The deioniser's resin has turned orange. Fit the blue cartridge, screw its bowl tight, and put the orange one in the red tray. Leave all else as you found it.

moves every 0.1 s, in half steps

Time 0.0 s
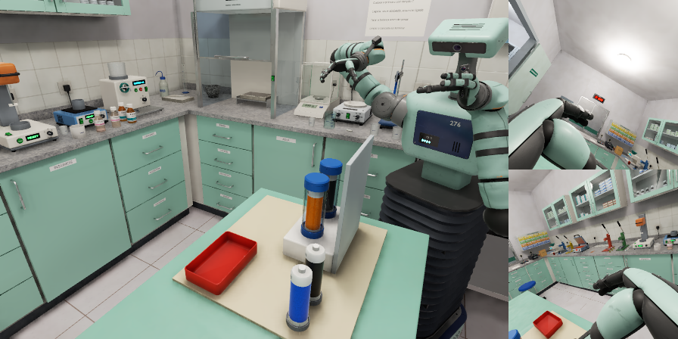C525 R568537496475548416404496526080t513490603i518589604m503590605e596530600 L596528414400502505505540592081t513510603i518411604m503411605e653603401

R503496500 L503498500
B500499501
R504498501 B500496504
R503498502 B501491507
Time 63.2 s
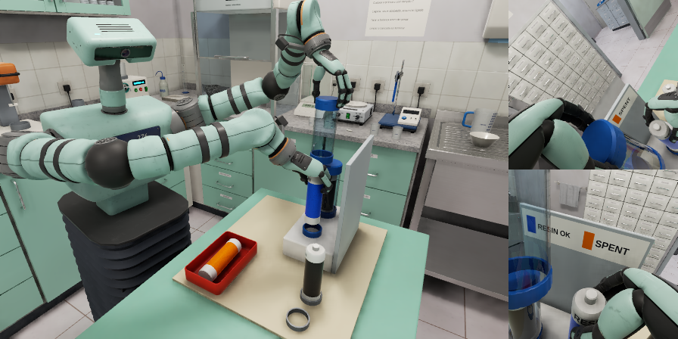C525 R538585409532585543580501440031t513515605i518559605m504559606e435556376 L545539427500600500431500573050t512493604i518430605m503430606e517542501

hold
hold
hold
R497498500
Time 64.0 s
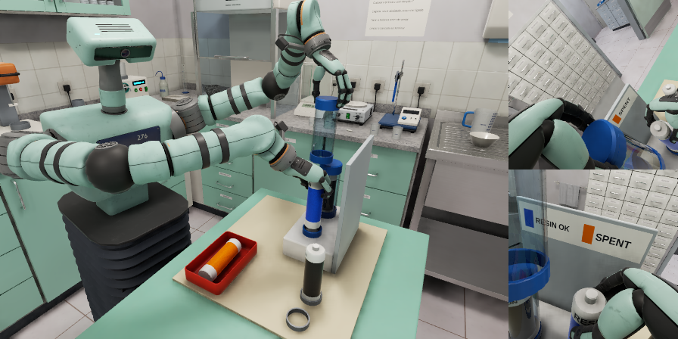C525 R538588408532584543580500440031t513515604i518559605m503559605e435558376 L545539427500600500431500573050t512493604i518430605m503430606e517542501

R496518501t502522495i499488497
R496516501
R496514501
R494510500
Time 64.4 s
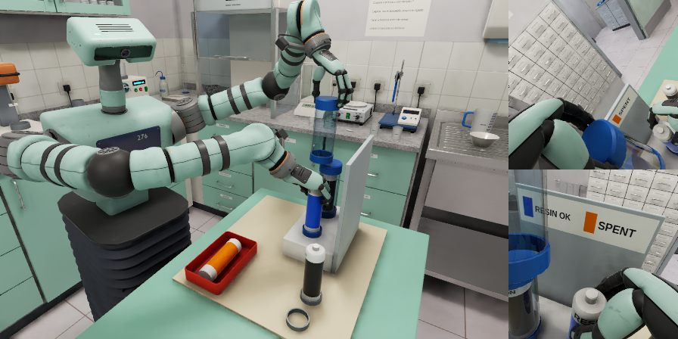C525 R538592408532584543580500440031t514515605i517559605m503559605e435560375 L545539427500600500431500573050t512493604i518430605m503430606e517542501

R494504500t501521495e501516502
hold
R497498500
hold
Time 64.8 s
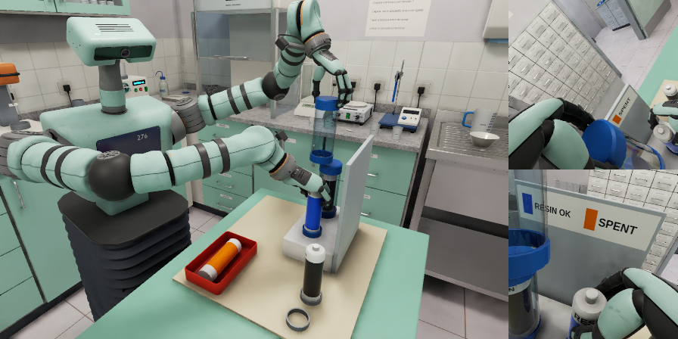C525 R538593408532584543580500440031t513515605i517559605m503559605e435562375 L545539427500600500431500573050t512493604i518430605m503430606e517542501

hold
Rt501515497i500491498m501494498
R494498500t500505499i500497499m500498499
Rt500499500i500501500m500501500
Rt500499500i500501500m500501500
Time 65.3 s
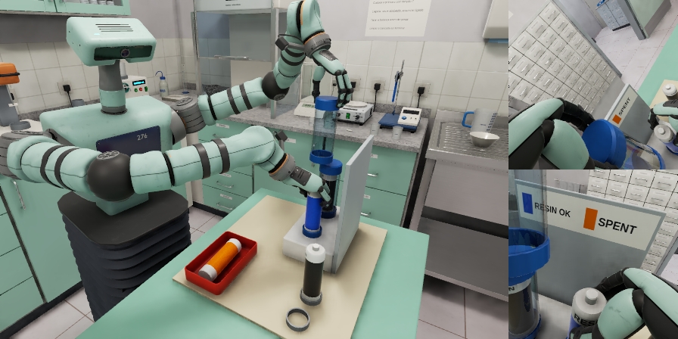C525 R538593408532584543580500440034t513513605i517560605m503560605e435562375 L544539427500600500431500573050t512493604i518430605m503430606e517542501

R497498500t500499500i500502500m500502500
Rm500501500
R493492498t500497500i500504500m500504500
R490484495t500492500i500510500m500510500
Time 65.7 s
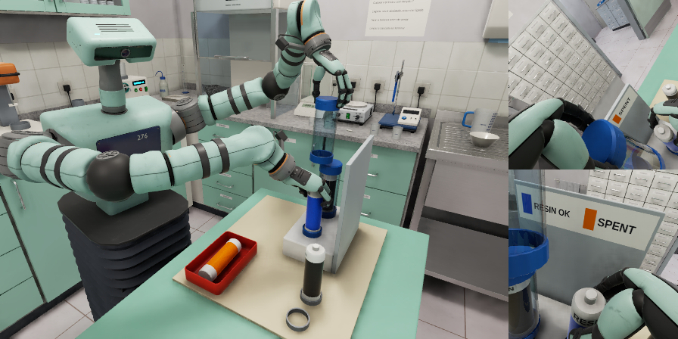C525 R538593408532584543580500440039t513511605i517563605m503563605e435562375 L545539427500600500431500573050t512493604i518430605m503430606e517542501

R488474489t500489500i500514500m500514500
R484466484t499493500
R479460478
R475454474502500499500
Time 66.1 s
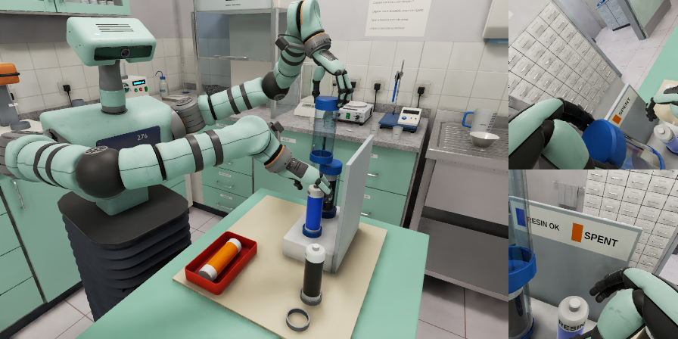C525 R535586404533584543580500440060t513503605i517576605m503576605e433558371 L545539427500600500431500573050t512493604i518430605m503430606e517542501

R468454462 L494496492
R459456451502500499500t500497500i500503500m500503500 L491498484500498500500
R450464440503500497500t500492500i500508500m500508500 L487500472
R443472430503500497500t500491500m500509500 L483502462502498499500
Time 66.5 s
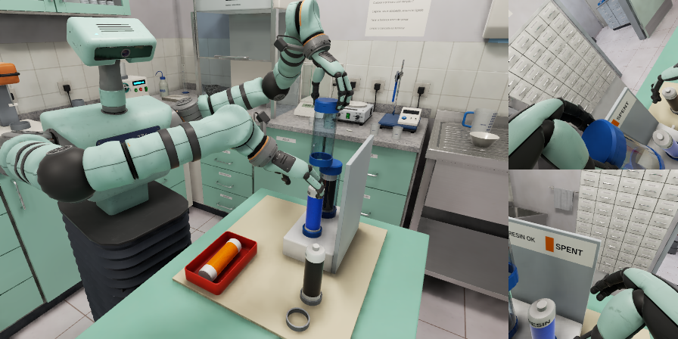C525 R526577392534583545579500439071t512498605i517581606m503581606e425554361 L543540423499600500431500572050t512493604i518430605m503430606e517541498

R440480425503500497500i500506500 L480504451502498499500
R441488427505500496500 L479506447500496500500
R450494438506498498500 L481506453
R460498450e463518471 L483502465499498498500
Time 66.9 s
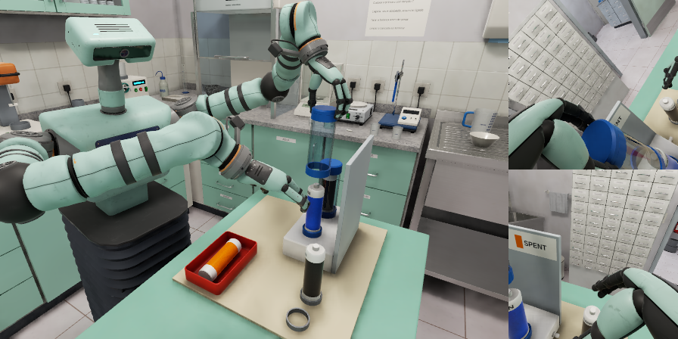C525 R516576379536580547580500439079t512493604i517586605m503585605e411556349 L540542413499600501429499571050t512493604i518430605m503430606e516541489

R472498466502500499500 L489500478
R480496483 L492498488
R489496493
hold
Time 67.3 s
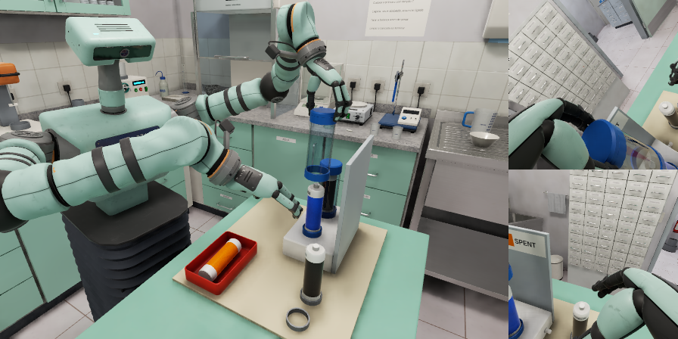C525 R511575373537580548580500439079t512493604i517585605m503585605e406557346 L539542409500600500429500570050t512493604i518430605m503430606e516540486

hold
hold
R498498501
L497500500
L497504500
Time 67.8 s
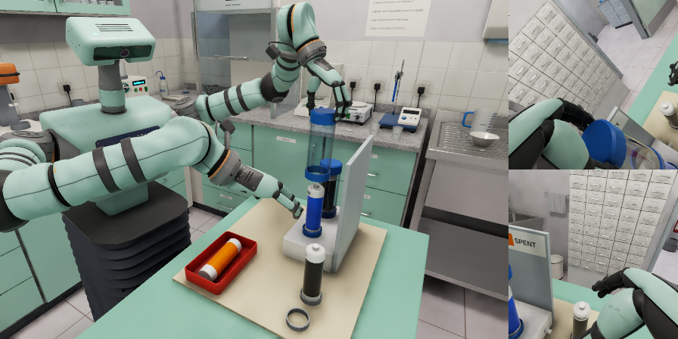C525 R512576373536580548580500439079t512493604i517585605m503585605e406557346 L539542409500600500429500570050t512493604i518430605m503430606e516541486

L497514503
L497528503
L498546501e511536507
L498562501e515548511
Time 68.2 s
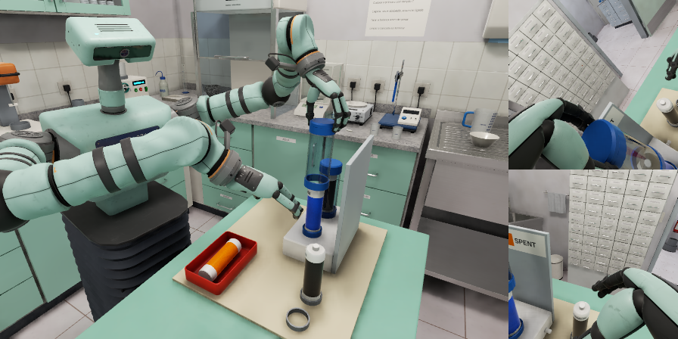C525 R512576373536580548580500439079t512493604i517585605m503585605e406558346 L539550409500600500429500570050t512493604i518430605m503430606e518545488

L498572501
L497576503
L496574501
L496568501
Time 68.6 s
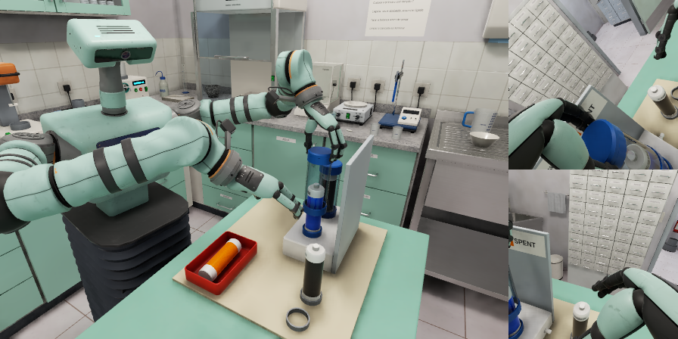C525 R512576373536580548580500439079t512493604i517585605m503585605e407558346 L539565409500600500429500570050t512493604i518430605m503430606e520555493

L496554501
L496540501
L498528501
L498518501
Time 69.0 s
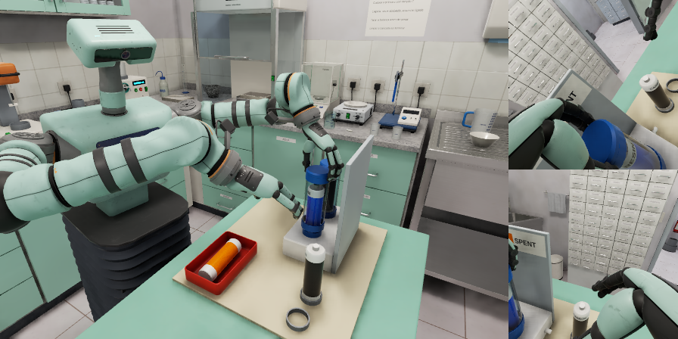C525 R512576373536580548580500439079t512493604i517585605m503585605e407558346 L539578409500600500429500570050t512493604i518430605m503430606e521561495

L496510501
L496506501
hold
hold
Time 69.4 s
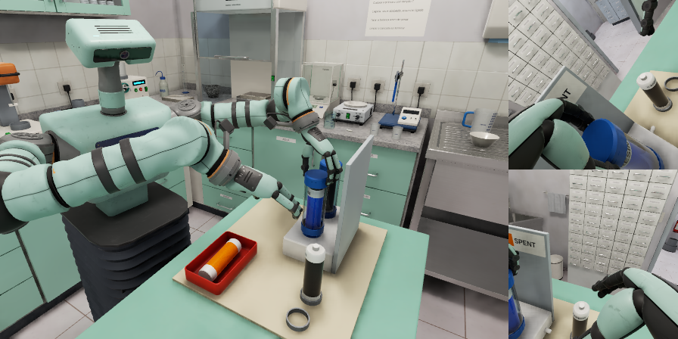C525 R511576373537580548580500439079t512493604i517585605m503585605e406558346 L538580409500600500429500570050t514493604i518430605m503431606e521562496

hold
L500500503500520500500t499480498i499513499m501506499
L498500501500542500500t500493500i500504500m500502500
L498500501501570502500t500499500i501500500m500501500e499538498
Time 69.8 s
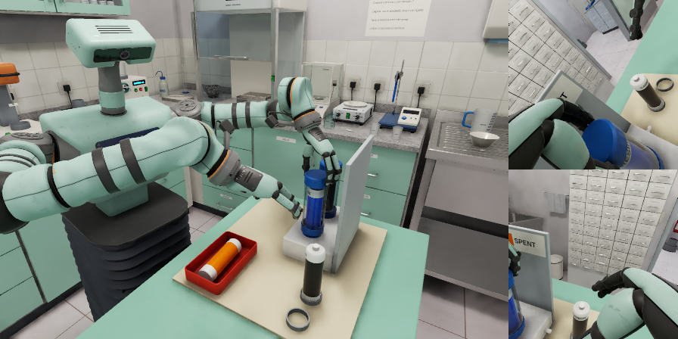C525 R511576373537580548580500439079t512493604i517585605m503585605e407558346 L538580409500600500440500580051t514493605i518429605m503430606e522564497

L498500501501594502500t500499500i500501500m500501500
L498500501500606500500t499496500
L496500501500608500500t499489500i499507500m500504499
L494500500500608500500t499482498i499513499m500507498
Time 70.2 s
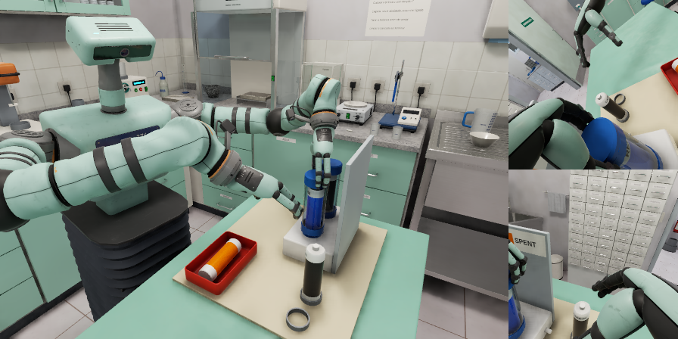C525 R512576373536580548580500439079t512493604i517585605m503585605e406557346 L538580409500600501512499599052t514493605i518427605m503429606e521570491

L494498500500604500500t500484499i500512500m500507499
L496498501500582500500t500495500i500503500m500502500
L496498501500552500500t501502500i500498500m501499501
L496498501500510500500t501502500i500497500m501498501
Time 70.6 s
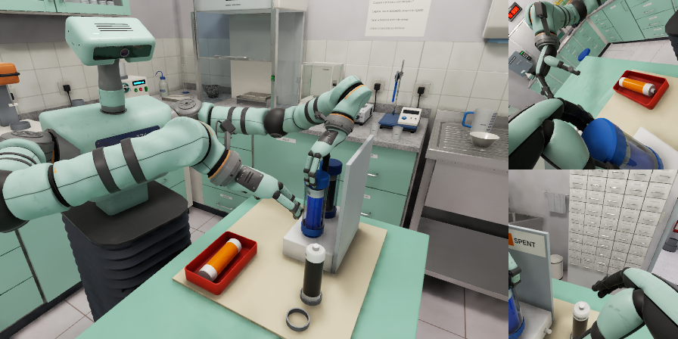C525 R512576373536580548580500439079t512493604i517585605m503585605e406557346 L538580408499600500567500574053t513494605i518427605m503429606e518566478

L497498503500470500500t501503500i500497500m500497500
L498496504502434499500i500497500m500497500
L497496503502410499500t500505500i500495500m500494500e512526561
L497496503499402498500t499504500i500497500m500495500
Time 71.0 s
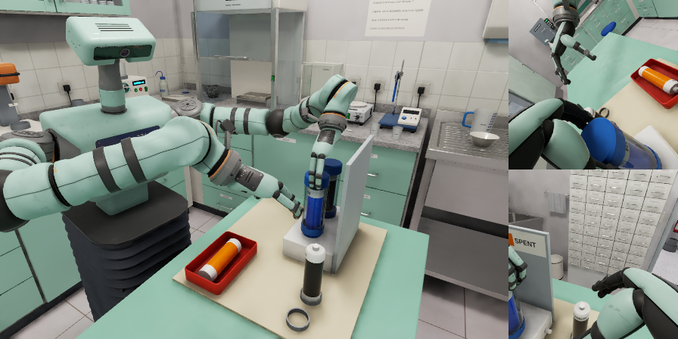C525 R512576373536580548580500439079t512493604i517585605m503585605e406557346 L538580409500600501529499596060t514497605i518423605m503425606e521570488

L496496501497398500500
L497496500498398501500m500499499
L497496500500398500500
L496496498500398500500e498464488
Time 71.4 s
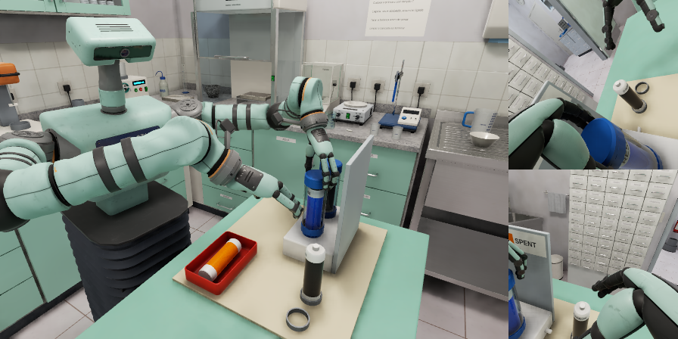C525 R512576373536580548580500439079t512493604i517585605m503585605e406558346 L538580409500600501453499588066t513500605i518422605m503422605e521565497

L497496500499396498500
L497496500500396500500
L497496500498396501500t499497500i500503500m500503500
L497496500500398500500t500492500i500505500m500505500
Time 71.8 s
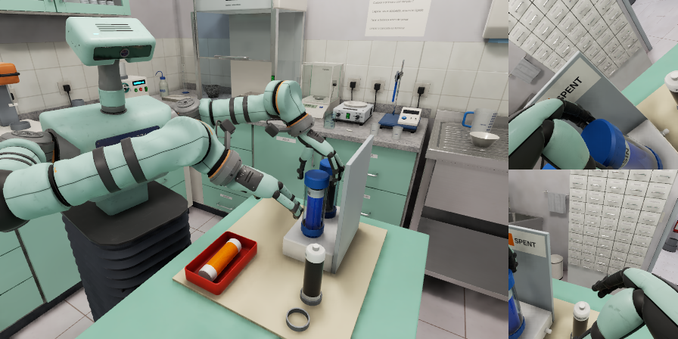C525 R512576373536580548580500439079t512493604i517585605m503585605e406557346 L538580409499600500404499528065t513500605i518422605m503423605e520554489

L496494501502404499500t500495500i500505500m500505500
L496494501500424497500t500496500i500505500m500505500
L496494501499452498500t500501500i500505500m500505500
L498496501500492500500t501493500i500504500m500502500e492486491
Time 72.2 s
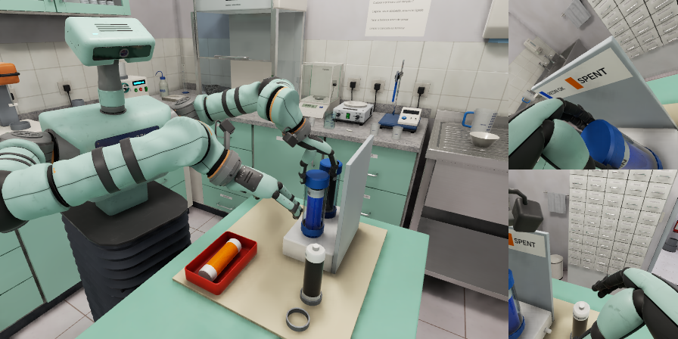C525 R511576373537580548580500439079t512493604i517585605m503585605e406557346 L538580408500600500404500472055t512495605i518428605m503428605e514542477

L498498501501532502500t501480498i500512499m500505499
L497498503500568503500t502468495i499519498m501509499
L497498503498594501500t502468494i499520497m501510498e533576561
L498498504500606500500t501470494i499521497m501512498
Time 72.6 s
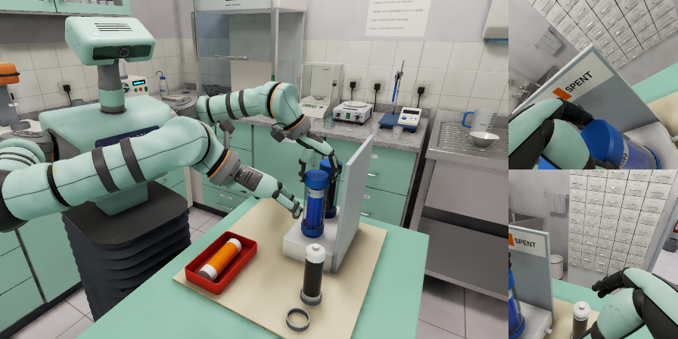C525 R511576373537580548580500439079t512493604i517585605m503585605e406557346 L538580408499600500402499518050t513492605i518429605m503429605e518550487

L500498503500608500500t501473495i500519497
L500498503498608501500t500476496i500517498m500510499
L500498503498610501500t499477496i500515498
L500498503497610500500t499479497i499514499m500508499
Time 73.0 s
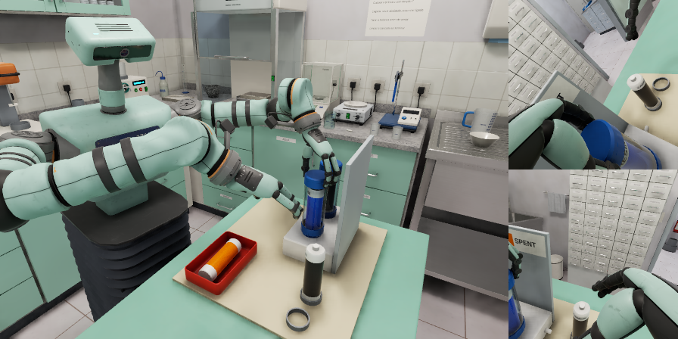C525 R512576373537580548580500439079t512493604i517585605m503585605e406557346 L538580408499600501438499579050t514493605i518430605m503429605e521563497

L500498503498610501500t498480497i499513499m501507499
L501498502500610500500t498482498i499512499e497530453
L501498502500610500500t498483498
L500498500498608501500t497483498i499512499m500507499
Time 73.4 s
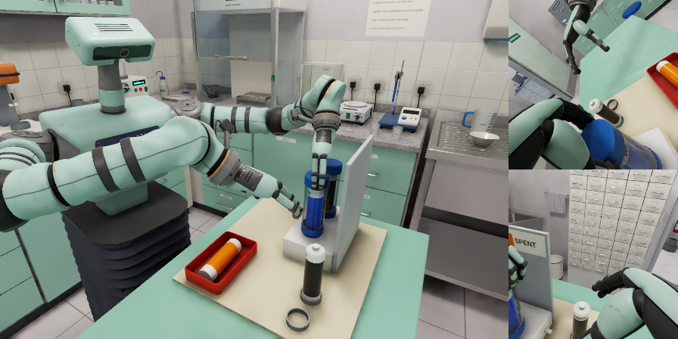C525 R511576373537580548580500439079t512493604i517585605m503585605e406557346 L538580409500600501527499596051t514493605i518429605m504429605e521569490

L500498500498602501500t498487499i499509499m500505499
L500498500500582500500t499496500i500503500m500502500
L500498500502552499500t500501500i500499500m500499500
L498496501500510500500t499501500i500499500m500499500
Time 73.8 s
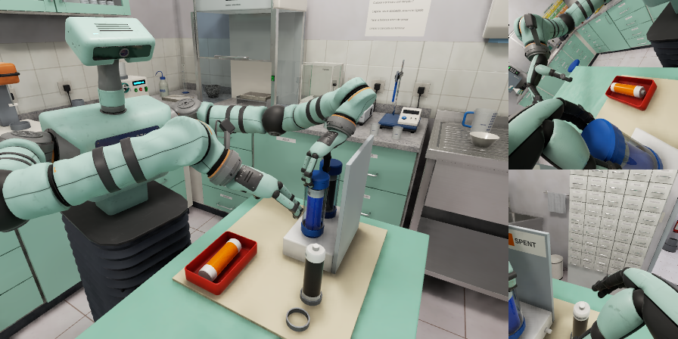C525 R512576373537580548580500439079t512493604i517585605m503585605e406557346 L538580409500600500575500566053t515493605i518428605m504429605e517563475

L498498501500470500500t499502500i500499500m500498500
L497498503502432499500t498502500i500498500m500497500
L498496504500406500500t499505500i500495500m500495500
L497496503498394501500t499504500i499495500m500495500
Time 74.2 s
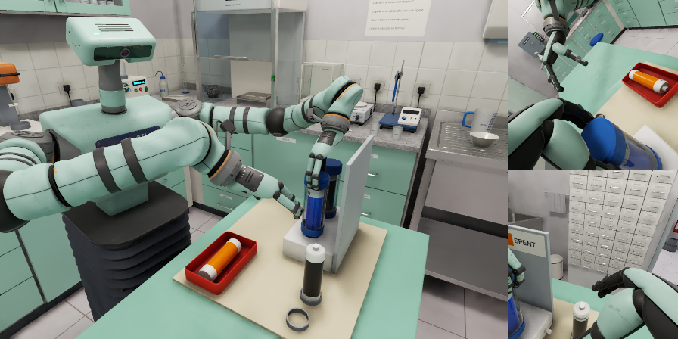C525 R512576373536580548580500439079t512493604i517585605m503585605e406557346 L538581408500600501550499587058t515496605i519426605m504426605e520568487

L496496501498392501500t499503500e508504562
L496496501499392498500t499501500
L496496498500392500500
L496496498498392501500
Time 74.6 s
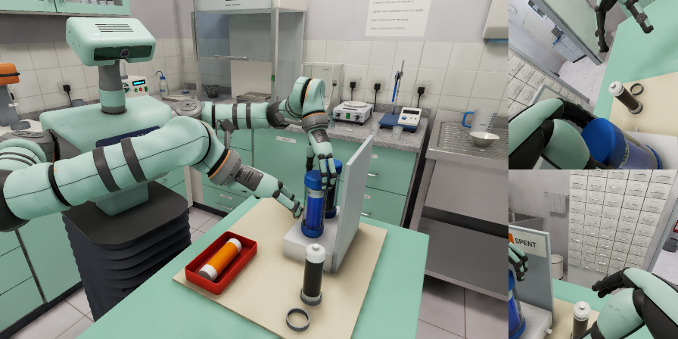C525 R512576373536580548580500439079t512493604i517585605m503585605e406558346 L538581409500600501460499592065t513500605i518422605m504422605e521564498

L497496500500392500500
L497496500500390500500
L497496500499390498500t499498500i500503500m500503500
L497496500499392498500t499493500i500505500m500505500
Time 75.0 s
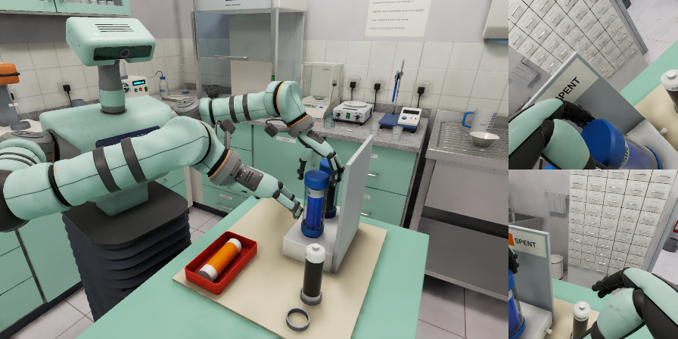C525 R512576373536580548580500439079t512493604i517585605m503585605e406558346 L538581409499600500405499532065t513499605i518422605m504422605e519552490

L497494500500398500500t500491500i500505500
L496494501502420499500t500497500i500505500m500505500
L496494501502450499500t500503500i500505500m500505500
L498496501500492500500t501499500i500501500m500501500
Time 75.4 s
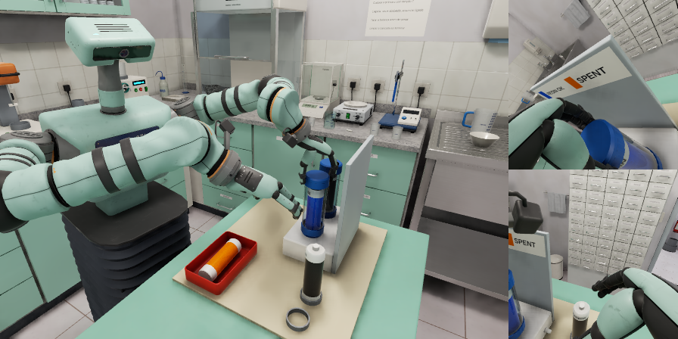C525 R511576373537580548580500439079t512493604i517585605m503585605e406558346 L538580408500600500404500473055t512496605i518428605m504428606e514541478

Re504504502 L498498501500532500500t501485499i500509500m500504499e515532518
L497498503500568500500t502472496i500516498m500508498
L498498504498592501500t502467493i500521497m500511498
L498498504498604501500t502469494m500510498
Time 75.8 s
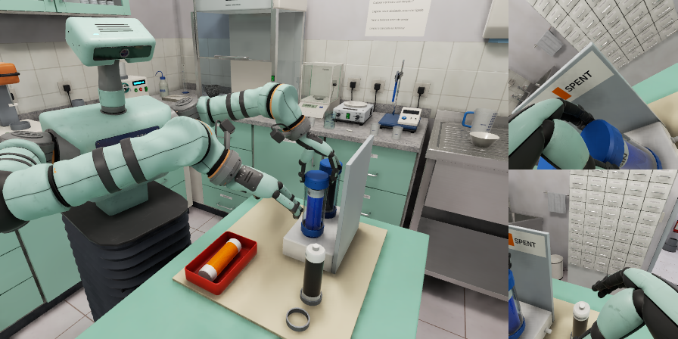C525 R512576373537580548580500439079t512493604i517585605m503585605e406558346 L538581408500600500402500518051t513492605i518429605m503429605e519551487

L498498501500610500500t501470494i499521497m500511498
L498498501500610500500t501474495i499518497
L500498503500610500500t500477496i499516498m501509499
L500498503500610500500t500481498i499513499m501507500e503552503
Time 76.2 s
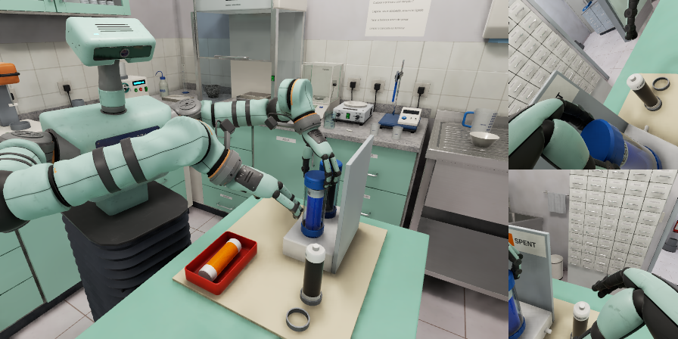C525 R512576373537580548580500439079t512493604i517585605m503585605e406558346 L538581409500600501438499579051t514492605i518429605m503430605e521563497

L498496501498610501500t499484498i499511499m501505499
L500498500498610501500t498486498i500510499m500505499
L500498500498608501500t497488499i500509499
L498498501500608500500t497486499i500510500
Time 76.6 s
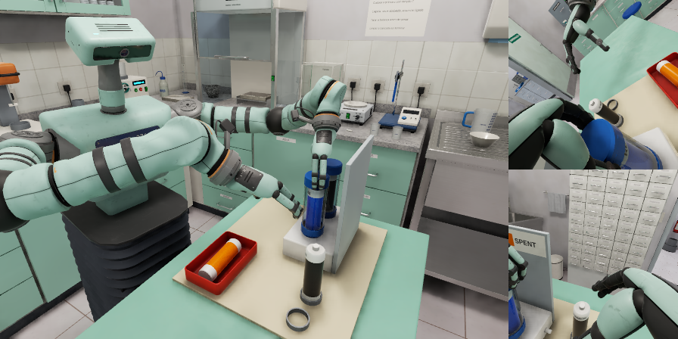C525 R512576373537580548580500439079t512493604i517585605m503585605e406558346 L538581409500600500517500599051t515493604i518429605m503429605e521569490

L498498501500602500500t498489500i499509500m500504500
L500496500500580500500t499496500i500503500m500502500
L498496501500556500500t500501500i500500499m500499500
L498498501502530499500t500502500i500499500
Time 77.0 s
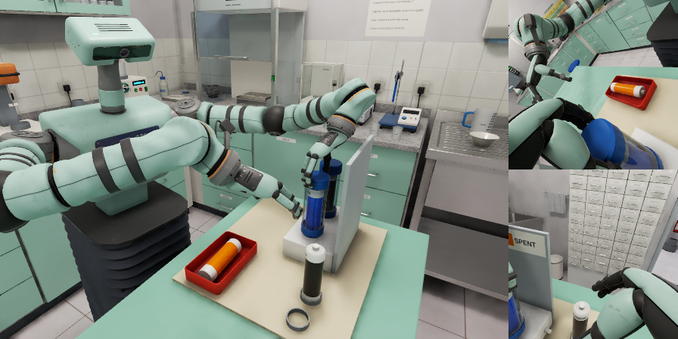C525 R512576373537580548580500439079t512493604i517585605m503585605e406558346 L538581409500600500578501563053t515494605i518427605m503428605e517563475

Lt499502500i500499500m500498500
Lt500503500i500498500m500498500
L495496504500500500500t499506500i500495500m500495500
Lt499505500i499495500
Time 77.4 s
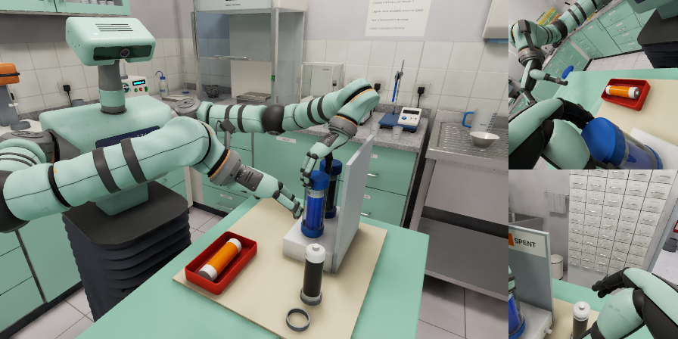C525 R512576373536580548580500439079t512493604i517585605m503585605e406558346 L538581409500600500580500560060t515497605i518424605m503425605e517562473

Li499497500
L496496501500488500500t499500500
L496496501500468500500i500501500m500499500
L497496503500442500500
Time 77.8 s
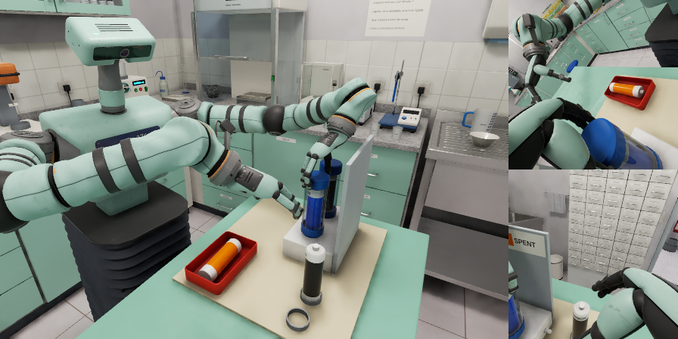C525 R512576373536580548580500439079t512493604i517585605m503585605e406558346 L538581408500600500573500569065t513500605i518421605m503422605e518564477

L497496503500416500500t499500500
L497496503500398500500e514528575
L497496503497392500500
L497496500497392500500
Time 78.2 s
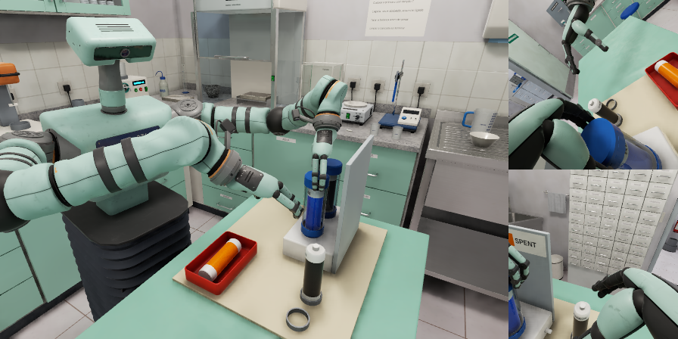C525 R512576373536580548580500439079t512493604i517585605m503585605e406558346 L538581409500600501508499600065t513500605i518422605m503422605e521568493

L496496498498392501500
L496496498500392500500
L497496500500392500500
L497496500498392501500
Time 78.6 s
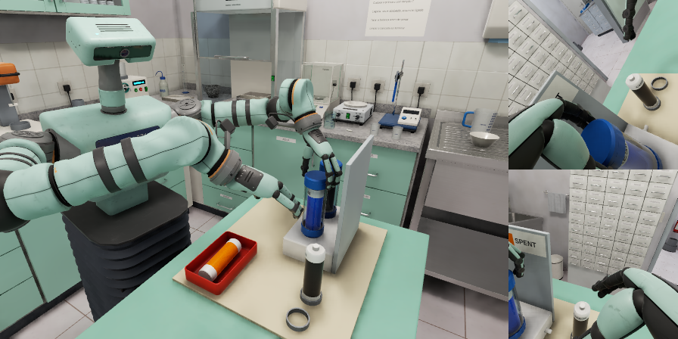C525 R512576373536580548580500439079t512493604i517585605m503585605e406558346 L538581409500600501432499574065t513500605i518422605m503422605e521560497

L497496500497390500500i500501500m500501500
L497496500499390498500t500495500i500506500m500505500
L496496501502394499500t500490500
L496494501502412499500i500506500m500505500
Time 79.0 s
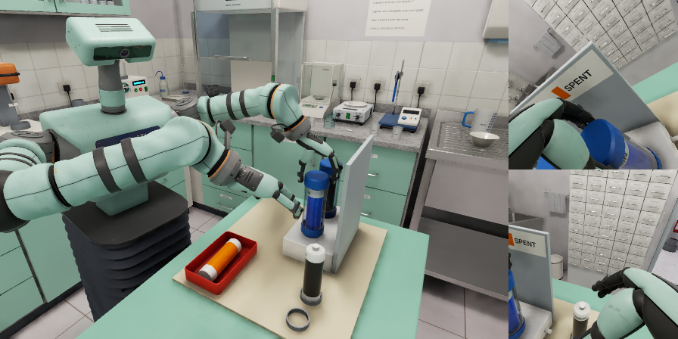C525 R512576373536580548580500439079t512493604i517585605m503585605e406558346 L538581409500600500400500500057t513496605i518426605m503426605e517547484

L497492500500436500500t500500499i500505500m500505500
L498494501500474500500t501500500i500502500m500501500
L497496503500516500500t502487500i500510500m500504500
L497498503501554502500t502473497i499517499m500507499e523546533
